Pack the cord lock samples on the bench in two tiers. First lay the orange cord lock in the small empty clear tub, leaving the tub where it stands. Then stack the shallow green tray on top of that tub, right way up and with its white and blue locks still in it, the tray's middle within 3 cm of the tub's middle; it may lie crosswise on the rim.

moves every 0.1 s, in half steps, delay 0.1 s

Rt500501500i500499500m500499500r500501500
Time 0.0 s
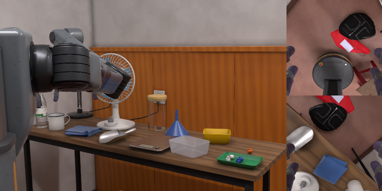C508 R423559659500600500401500484151t522413676i522587676m478587676r478413676e472532570 L372559611500600500599500516151t522588676i522412676m478412676r478588676e296525545

R510500497t500509500i500491500m500491500r500509500
R526502492501502498500t500512500i500488500m500488500r500512500e536490492
R550502488503506500500t500511500i500489500m500489500r500511500e566482483
R572502482503508500500t500507499i500490499m500490499r500510499e586474473
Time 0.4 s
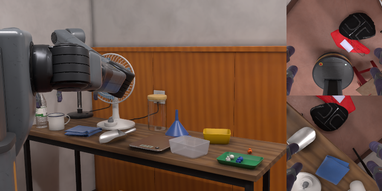C508 R427560658501600501401501485134t522423676i522577676m478577676r478423676e476531569 L372559611500600500599500516151t522588676i522412676m478412676r478588676e296525545

R585504477504510501500t500505500i500489500m500489500r500511500e598468464
R594504474506510499500t500505500i500489500m500489500r500511500e598474454
R596504473504512498500t500506500i500488500m500488500r500512500e582490452
R598506474504514498500t500508500i500489500m500489500r500511500e571502451
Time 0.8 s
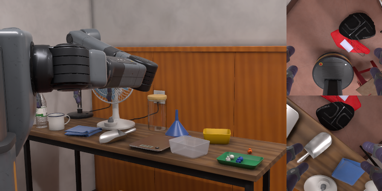C508 R447561653502600505400503493114t522430676i522564676m478564676r478436676e496526561 L372559611500600500599500516151t522588676i522412676m478412676r478588676e296525545

R600506476506514499500t500508500i500489500m500489500r500511500e570502445
R599506473506514499500t500509500i500488500m500488500r500512500e567500443
R598504474507514498500t500509500i500488500m500488500r500512500e560492445
R598504474505516496500t500509500i500488500m500488500r500512500
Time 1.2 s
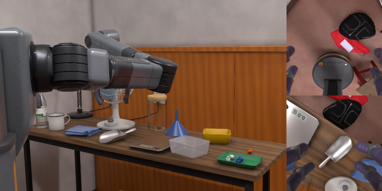C508 R469562647504599510400503504089t522441676i522550676m478550676r478450676e512526549 L372559611500600500599500516151t522588676i522412676m478412676r478588676e296525545

R596504473507516498500t500509500i500488500m500488500r500512500
R596506473507516498500t500510500i500488500m500488500r500512500
R598504474508516496500t500512500i500488500m500488500r500512500
R598504474508518496500t500512500i500488500m500488500r500512500
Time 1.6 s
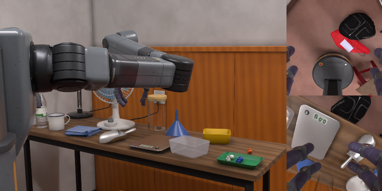C508 R491563641507599515402505517063t522453676i522536676m478536676r478465676e524524535 L372559611500600500599500516151t522588676i522412676m478412676r478588676e296525545

R598506472507518498500t500512500i500494500m500494500r500506500
R598504472507518498500t500512500i500495500m500495500r500504500
R596504473508518496500t500505500i500498500m500498500
R596504473508516496500t500505498i500489497m500489497r500512497
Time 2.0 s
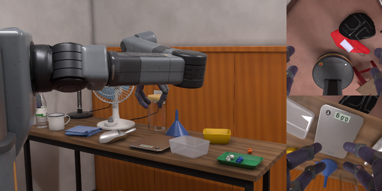C508 R513564635512597519405506531038t522469676i522527676m478527676r478473676e532519521 L372559611500600500599500516151t522588676i522412676m478412676r478588676e296525545

R596506473508516496500t500504500i500499500m500499500r500501500
R598506472508518496500t500506499i500494498m500494498r500506498
R598506472508518496500t500511498i500489496m500489496r500511496
R595508472508518499500t500500501i500501500m500501500r500499500
